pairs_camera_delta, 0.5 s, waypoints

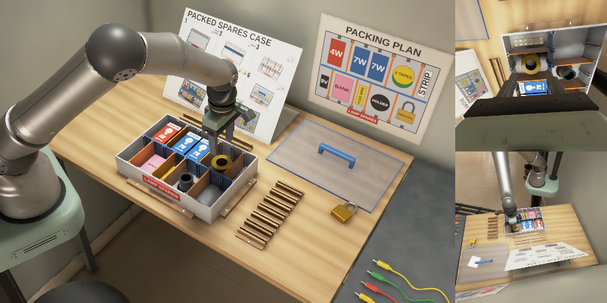R -16 -23 1313, -1 71 70, -57 57 -59, 62. Base. Camera 1016, 1 -72 -70

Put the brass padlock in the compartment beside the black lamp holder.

position x=+0 y=+0 z=+0 rotation rx=-0.1 ry=+0.0 rz=+0.1 | base forward=+0 left=-66 turn_left=-0.1
